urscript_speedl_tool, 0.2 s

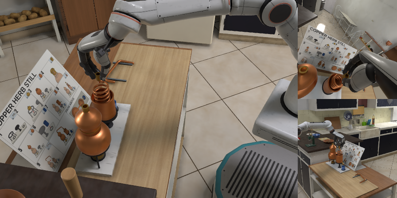R -198 725 824, 0 100 2, -85 -1 53, 11, tips 21 49 176, 33 82 177, 8 80 178, -15 61 79, -31 59 72. Camera 1788, -2 72 69, 100 3 0

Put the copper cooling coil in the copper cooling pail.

speedl(in_tool([-0.001, -0.002, 0.141, 0.00, 0.00, 0.00]), a=5)
rq_move(255)
set_thumb([0.000, 0.000, 0.000])
set_index([0.003, 0.005, 0.001])
set_middle([0.000, 0.000, 0.000])
set_ring([0.000, 0.000, 0.000])
set_little([0.000, 0.000, 0.000])
